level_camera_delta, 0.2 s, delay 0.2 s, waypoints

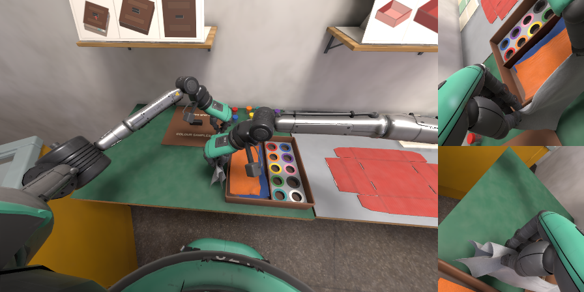R -11 419 256, 0 99 10, -100 -1 10, 0, tips 15 41 125, 21 53 126, 4 51 126, -13 47 122, -28 49 109. L 4 422 420, 0 99 16, -100 -2 8, 0, tips 14 -36 123, 22 -48 125, 4 -46 126, -13 -47 122, -28 -49 109. Base. Head 8 46. Camera 561, -1 78 62, 100 1 0

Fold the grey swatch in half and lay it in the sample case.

R536509497500500500500t502522491i499485494m501494497r500500500 L537509497501500500500t503484494i498511495m501505497r500500500l500500500 B500500500 E500500
